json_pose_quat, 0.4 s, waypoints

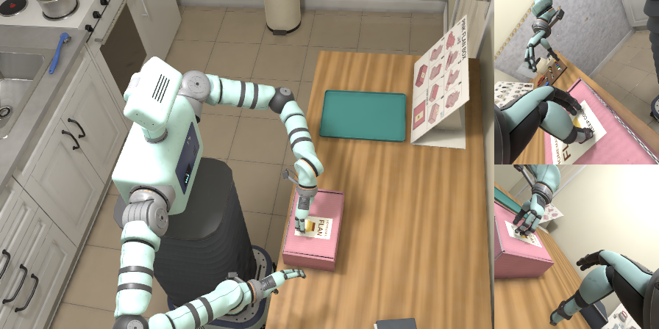R 415 -265 1011, 42 27 -86, 73 47 50, 81, tips 13 -10 103, 18 89 104, 4 89 105. L 419 -33 960, 0 0 -100, 2 100 0, 36, tips 12 -15 105, 18 -64 105, 3 -64 106. Base. Camera 601 -829 2454, -22 54 -81, 97 20 -13
{"right": {"position": [0.415, -0.265, 1.011], "rotation": [0.123, 0.461, 0.848, 0.229], "gripper": 0.081, "thumb": [0.013, -0.010, 0.103], "index": [0.018, 0.089, 0.104], "middle": [0.004, 0.089, 0.105]}, "left": {"position": [0.419, -0.033, 0.960], "rotation": [0.002, -0.012, -1.000, -0.001], "gripper": 0.036, "thumb": [0.012, -0.015, 0.105], "index": [0.018, -0.064, 0.105], "middle": [0.003, -0.064, 0.106]}, "base": [0.000, 0.000, 0.000]}

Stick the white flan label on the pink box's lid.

{"right": {"position": [0.414, -0.265, 1.011], "thumb": [0.013, -0.011, 0.103]}, "left": {"position": [0.411, -0.033, 0.949], "rotation": [0.005, -0.013, -1.000, 0.001], "gripper": 0.037, "middle": [0.004, -0.064, 0.105]}}
